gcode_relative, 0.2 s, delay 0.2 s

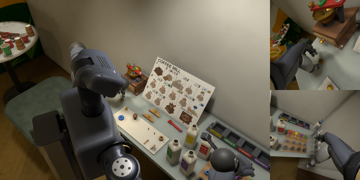R 440 -329 1140, 0 0 -100, 100 0 0, 96, tips 15 -12 123, 21 106 124, 4 106 125, -13 107 122, -28 104 102. L 319 480 857, 0 -1 -100, -4 -100 1, 36, tips 15 -22 124, 23 -72 125, 6 -72 126, -10 -40 66, -21 -39 60. Base. Camera -23 -544 1939, 28 66 -70, 91 -41 -1

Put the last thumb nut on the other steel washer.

T2 G91 G1 X-0.1 Y-0.8 Z-12.6 A0.0 B0.0 C0.0 S35.9
